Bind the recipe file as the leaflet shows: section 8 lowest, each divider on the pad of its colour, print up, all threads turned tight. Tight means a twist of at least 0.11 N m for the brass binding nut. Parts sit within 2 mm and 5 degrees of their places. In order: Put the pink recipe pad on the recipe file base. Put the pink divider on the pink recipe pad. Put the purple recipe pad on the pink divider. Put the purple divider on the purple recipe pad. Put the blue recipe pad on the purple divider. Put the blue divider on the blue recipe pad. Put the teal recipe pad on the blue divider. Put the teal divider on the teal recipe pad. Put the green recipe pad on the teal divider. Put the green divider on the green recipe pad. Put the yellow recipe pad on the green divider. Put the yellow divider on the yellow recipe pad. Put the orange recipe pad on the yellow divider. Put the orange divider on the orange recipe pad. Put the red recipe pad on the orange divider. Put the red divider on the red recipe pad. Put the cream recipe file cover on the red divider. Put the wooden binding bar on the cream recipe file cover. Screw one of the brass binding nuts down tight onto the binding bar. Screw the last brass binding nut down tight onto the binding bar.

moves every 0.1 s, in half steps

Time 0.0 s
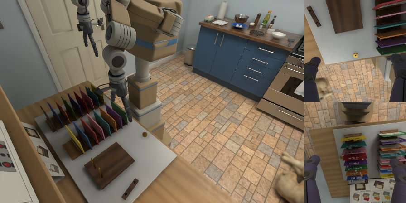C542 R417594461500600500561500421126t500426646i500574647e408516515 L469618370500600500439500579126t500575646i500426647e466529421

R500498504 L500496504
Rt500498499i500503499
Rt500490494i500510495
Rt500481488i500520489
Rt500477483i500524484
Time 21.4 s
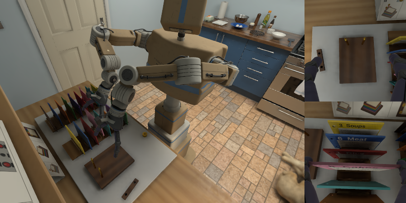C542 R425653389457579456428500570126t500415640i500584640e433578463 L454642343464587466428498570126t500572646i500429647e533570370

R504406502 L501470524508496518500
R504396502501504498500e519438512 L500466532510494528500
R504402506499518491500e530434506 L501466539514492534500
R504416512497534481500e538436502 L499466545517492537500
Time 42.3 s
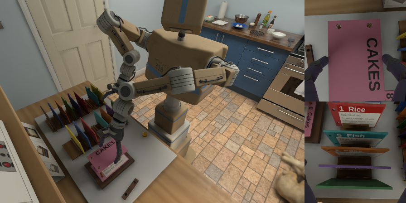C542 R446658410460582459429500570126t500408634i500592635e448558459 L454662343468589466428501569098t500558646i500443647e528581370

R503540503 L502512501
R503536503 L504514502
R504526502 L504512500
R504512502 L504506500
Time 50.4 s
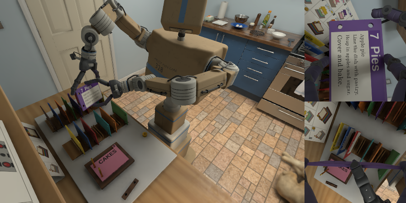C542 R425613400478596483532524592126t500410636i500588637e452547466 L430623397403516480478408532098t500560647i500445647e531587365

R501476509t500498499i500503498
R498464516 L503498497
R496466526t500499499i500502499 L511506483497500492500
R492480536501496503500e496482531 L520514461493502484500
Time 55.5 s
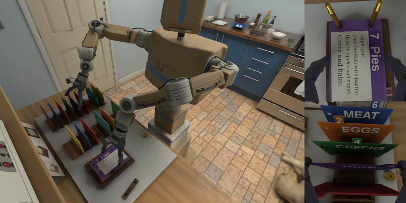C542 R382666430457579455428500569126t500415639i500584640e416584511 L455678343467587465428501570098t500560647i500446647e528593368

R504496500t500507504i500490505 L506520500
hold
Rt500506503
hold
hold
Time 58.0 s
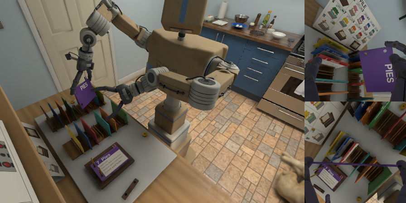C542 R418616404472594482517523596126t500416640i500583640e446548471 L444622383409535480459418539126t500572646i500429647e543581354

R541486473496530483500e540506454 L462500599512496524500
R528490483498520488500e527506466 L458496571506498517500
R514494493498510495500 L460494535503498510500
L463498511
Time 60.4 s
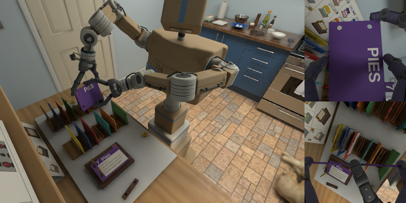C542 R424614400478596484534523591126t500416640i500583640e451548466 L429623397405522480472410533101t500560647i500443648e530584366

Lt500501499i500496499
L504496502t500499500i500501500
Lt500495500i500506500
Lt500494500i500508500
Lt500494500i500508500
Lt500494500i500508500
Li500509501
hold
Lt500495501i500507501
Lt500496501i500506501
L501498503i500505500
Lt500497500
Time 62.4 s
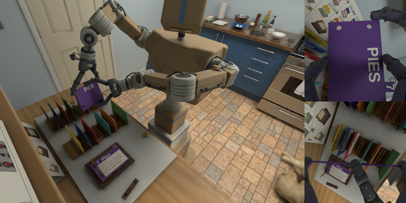C542 R424614400478596484534523591126t500414638i500586638e452548466 L429623397405522480472410533098t500558646i500443647e530584366

R503496503t500496497i500503498
R500486506t500496498i500503499
R495470511t500497498i500502499
R494464521i500502499 L507500492499502497500
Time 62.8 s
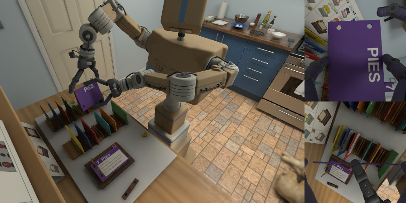C542 R423611401478596484534523591126t500409635i500590636e452547466 L429623397405522480472410533098t500558646i500443647e530584367

R494470530 L515508474496502490500
R496492520502490505500i500501499 L526520446490504481500
R499520493504476512500e501502498 L539530421486506471500
R499540471505466519500 L546538402485508464500
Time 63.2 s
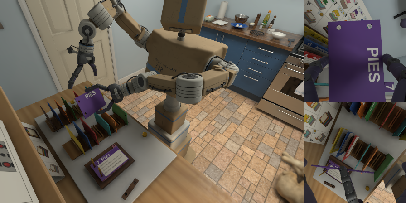C542 R421610404475595483526524594126t500408635i500591635e452545470 L434628386408533481461417540098t500558646i500443647e536582360

R494544461505460524500 L550542393484508461500
R489544457505456524500 L549542390482508458500
R487544458504456523500 L547544394481508456500
R484544459503456525500e484534476 L544544401480508453500
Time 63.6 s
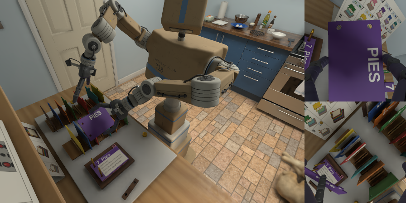C542 R419620394466591478492521597126t500408635i500591635e452548465 L444638363420557480442437552098t500558646i500444647e546577352

R484544459503454525500e479540476 L541546411479510450500
R484542459503454525500e479542476 L533544429478510448500
R484542459504456523500e481544477 L524540451476510447500
R484544461504458523500e483544478 L518536466476508447500
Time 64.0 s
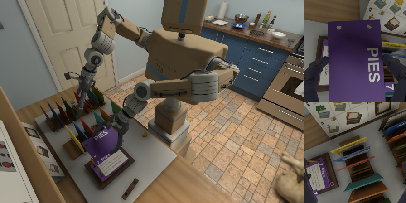C542 R415629384459586468458513590126t500408635i500591635e448556461 L452649347444579475429471564098t500558646i500444647e542574357

R485544464502460522500e482544482 L512532477478508452500
R485548468502462520500e481546484 L507528488483506463500
R489552474501470518500e483546484 L506526496489504478500
R493556480501478513500e479552487 L504524500
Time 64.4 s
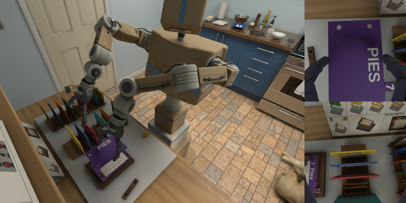C542 R412640377457581459434503575126t500408635i500591635e445565457 L454656343466588467428498570098t500558646i500444647e531577369

R499560487499484508500e474560489 L504520500
R499558493500492504500e478562491 L504518502
R500548500499496502500 L503516503
R501532503 L504510502
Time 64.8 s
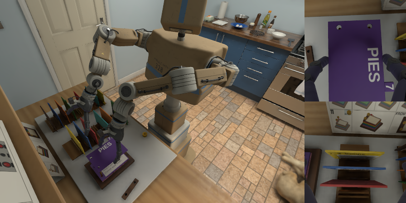C542 R411652374457579456429500570126t500408635i500591635e440575456 L454661343466588467428499570098t500558646i500444647e530579369

R503512503
hold
hold
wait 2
L503498503
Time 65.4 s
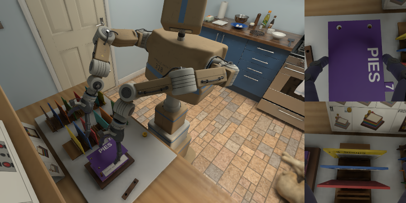C542 R411654374457579456428500570126t500408635i500591635e440576456 L454662343466588467428499570098t500558646i500444647e530580369

hold
R501496503
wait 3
R504510502 L504498502501500498500
R504522502 L501500503502500496500
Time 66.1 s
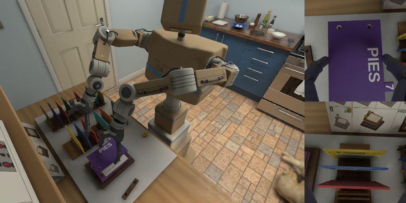C542 R411655374457579456428500570126t500408635i500591635e440577456 L454662343467588467428499570098t500558646i500444647e529580369

R504536502 L501506503
R502540501 L504510502
R502536501 L504514502
R504526502e497532497 L504512502
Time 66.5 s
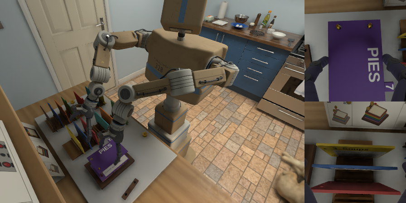C542 R411663374457579456428500570126t500408635i500591635e440582454 L454664343468589467428500570098t500558646i500444647e528582370

R503514503e496524498 L504506502
Re499514497
hold
L506498502
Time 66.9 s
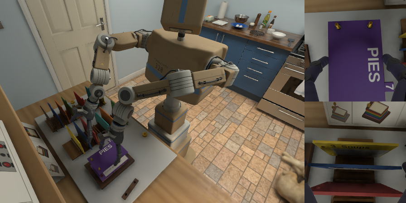C542 R411666374457579456428500570126t500408635i500591635e439585454 L454666343468589467428500570098t500558646i500444647e528583370

hold
hold
Rt500505504i500495504 L504512502
Rt500511508i500489508 L504530502
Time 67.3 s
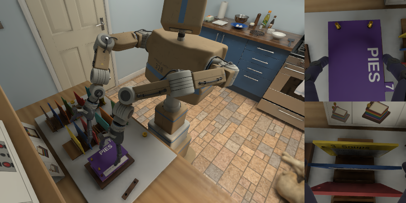C542 R411665374457579456428500570126t500409635i500590636e439585454 L454667343468589467428500570098t500558646i500444647e528584370

Rt500507505i500492506 L504546502e490550503
Rt500502501i500495503 L504552502e492552503
Rt500504502i500491504 L504546502
R503496503t500505502i500489504 L503534503
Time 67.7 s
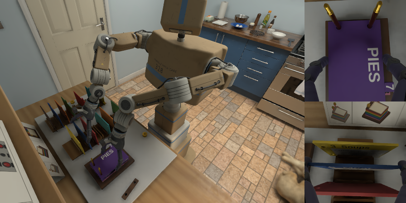C542 R411666374457579456428500570126t500414639i500585640e439585454 L454678343468589468428500570098t500558646i500444647e527592370

Rt500508504i500488505 L504514502
Ri500490505
Ri500491504
hold
hold
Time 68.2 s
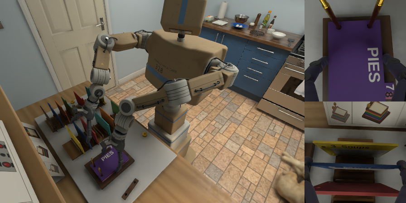C542 R411665374457579456428500570126t500415640i500584640e439585455 L454680343468589467428500570098t500558646i500444647e527594370

R502482501 Lt500497500i500505500
R502468501 L504496502t500501500i500500501
R503458503 Lt500502500i500498500
R503452503 L504492502t500504500i500496500e498512499
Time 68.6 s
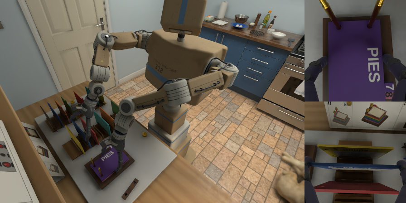C542 R411660374457579456428500570126t500416640i500584640e439582455 L454680343468589467428500570101t500559646i500442647e527593370

R503436503 L504472502t500510500i500490500
R503422503 L504448502t500511500i500488500
R504404502 L505414504
R504398506501504498500 L503390508502498505500
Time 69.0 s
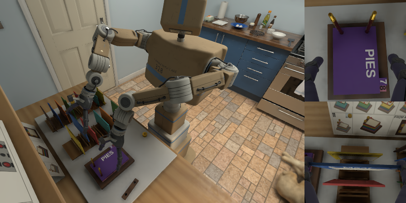C542 R411645374457579456428500570126t500416640i500584640e440573458 L454670343468589467429500570124t500571646i500430647e528588369

R510402517499518491500 L502378522510494519500
R517418526496534483500 L499384539516492535500
R523440533496544477500 L499402549518490546500
R525460538495548474500e525478493 L497420555522490552500
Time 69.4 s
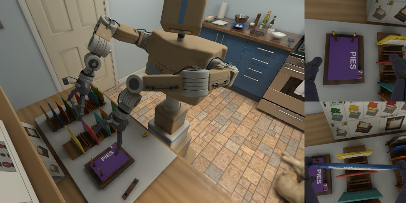C542 R414628379458582463445509583126t500416640i500584640e444564459 L453646350449582472428477565126t500572646i500429647e540574359

R525470540495548474500e525474497 L496432559524490553500
R522470541495548474500e526472500 L493432560524490553500
R521470543495548474500e525474502 L491434563524488553500
R523470544496548472500e524474503 L490438572523488555500
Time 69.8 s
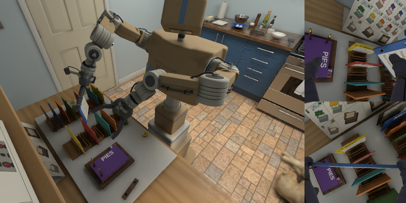C542 R418622388462589473479520596126t500416640i500584640e449557460 L450632362423561479439441553126t500571646i500429647e550575351

R523470544496548472500e522474505 L484450588523490555500
R522470541495548474500e519476508 L476460602522490552500
R518474540495544476500e513478510 L470480617519490544500
R515476536496538479500e511482511 L464496619514492536500
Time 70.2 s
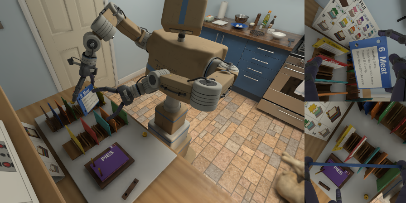C542 R423616396472594481517525595126t500416640i500584640e452551464 L445623382408533480462416538126t500571646i500429647e544582353

R512482529498528484500e510486506 L459498602510496528500
R510488519500518489500e508492501 L458494571508496518500
R507492509500508494500e503500497 L462492534503498510500
R506496502 L463496511
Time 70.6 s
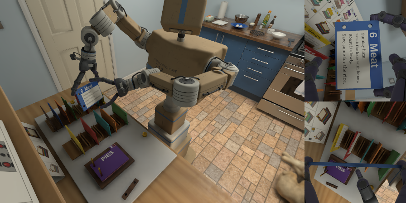C542 R424614400478596483533524591126t500416640i500584640e453548466 L436622398405521478473409533126t500571646i500429647e532587364

L468500498
L476500497
L488500497
hold
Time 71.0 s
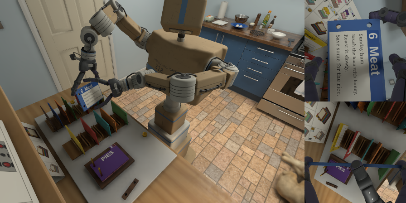C542 R425614400478596484533523591126t500416640i500584640e453548465 L430622397405520478473409533126t500571646i500429647e530585367

hold
hold
hold
hold
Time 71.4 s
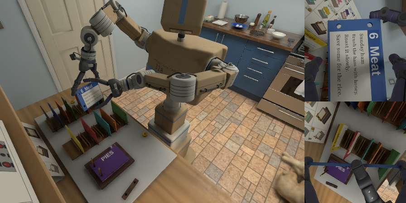C542 R425614400478596484533523591126t500416640i500584640e453548465 L430623397404520479473409533126t500571646i500429647e530585367

hold
R505498504
hold
hold
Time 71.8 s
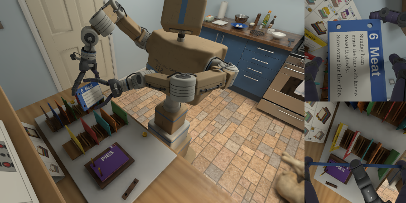C542 R425614400478596484533523591126t500416640i500584640e453548466 L430623397404520479473409533126t500571646i500429647e530585367

R502498501
L502496501
L504496502t500488500i500511500
L507494503501500498500
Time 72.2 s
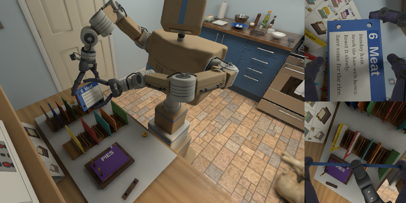C542 R425614400478596484533523591126t500416640i500584640e453548465 L430622397405521479473410533112t500564647i500435647e530585367

Lt500490499i500510499
Lt500502500i500501500
Lt500499501i500506501
Lt500501500i500502500
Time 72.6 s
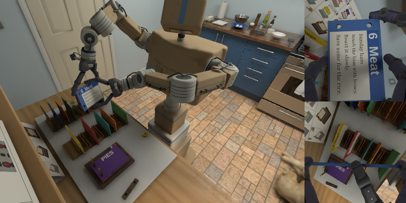C542 R425614400478596484533523591126t500416640i500584640e453548466 L430622397405521479472410533102t500561647i500442647e530586366

Lt500497499
Lt500500499i500500499
Lt500497501i500506501
Lt500496501i500508501
Lt500494501i500510501
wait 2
Rt500504502i500496502 Lt500495500
R503496503t500501500i500500501
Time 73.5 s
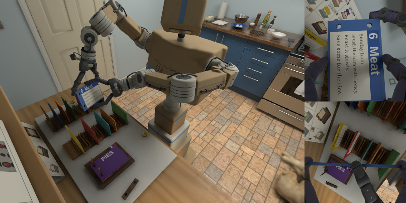C542 R425614400478596484533523591126t500416640i500585639e453548466 L430622397405521479472410533098t500558646i500443647e530586366

Rt500498498i500502498
R503496503t500495497i500503497
R503494503t500495497i500503497
R502492505t500496497
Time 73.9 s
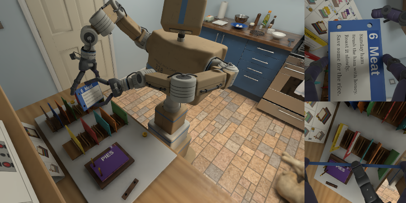C542 R425613400478596484533523591126t500411636i500588637e453548466 L430622397405521479472410533098t500558646i500444647e530586366

R499478508i500503499 L504496502
R494464515t500498499i500502499 L505498498499500497500
R491470527499498502500i500502499 L511504483497500492500
R484488534500492504500 L520514463495502487500
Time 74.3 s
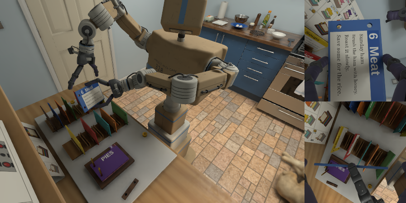C542 R422608404477596483532524592126t500408635i500591636e453546468 L431624394406525479469411534098t500558646i500444647e531586365

R463512526504480512500 L531526435490506477500
R443532513505468519500 L541536411486508466500
R430542508504462523500 L545542395483508463500
R426540507504462523500e454528518 L546544391482508460500
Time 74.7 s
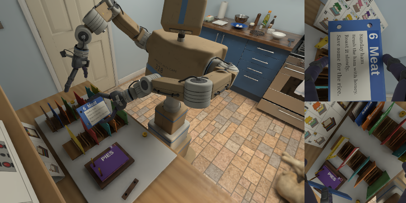C542 R409615407469593479506524597126t500408635i500591635e446547474 L440633375413544480452425545098t500558646i500444647e541582356

R425538508504462523500e451538515 L547544394481508458500
R425538508504462523500e450542516 L546546398479508455500
R423540510504462523500e447548519 L542546407479508450500
R423538510504462523500e446552521 L538546418478510448500
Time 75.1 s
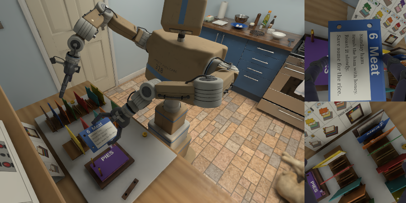C542 R392624407461588473476519595126t500408635i500591635e436555479 L449644354430568476434453558098t500558646i500444647e547577352

R421538509503462525500e454548522 L529544439476510447500
R421538509503462525500e462544524 L520540456476510447500
R423538508502460522500e462550524 L514534471477508450500
R425538508502462522500e463556522 L511528483481506458500
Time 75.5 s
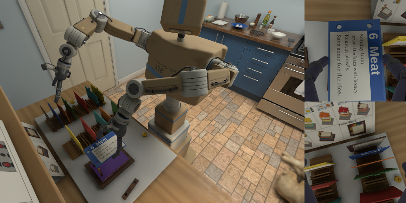C542 R375633408457582463447510584126t500408635i500591635e427564484 L454653344457585468428489568098t500558646i500444647e537575361

R430546508502466522500e467560517 L509526493487504473500
R439554506502470520500 L508524497493502486500
R455566503502476516500 L506524496
R471570501500484511500 L504518500
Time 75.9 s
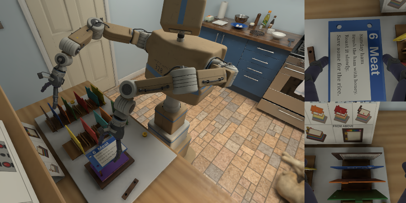C542 R362646409455578456430501572126t500408635i500591635e421575487 L454659343465587465428499570098t500558646i500444647e531579368

R486564503 L506518502
R497546503499496502500 L504514502
R504522502 L504506502
R506506500497500501500
